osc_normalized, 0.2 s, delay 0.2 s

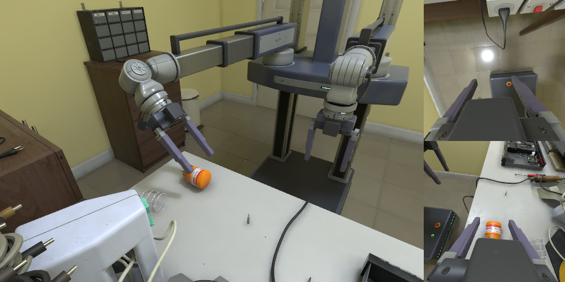R 744 -53 827, -2 71 -71, 100 3 0, 66. L 488 170 757, 0 0 -100, 0 -100 0, 80. Camera 1075 246 1147, -67 -52 -52, -60 80 -4

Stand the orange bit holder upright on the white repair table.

[0.002, -0.001, -0.039, 0.000, 0.000, 0.000, -0.65, -0.001, 0.000, -0.047, 0.000, 0.000, 0.000, -1.00]
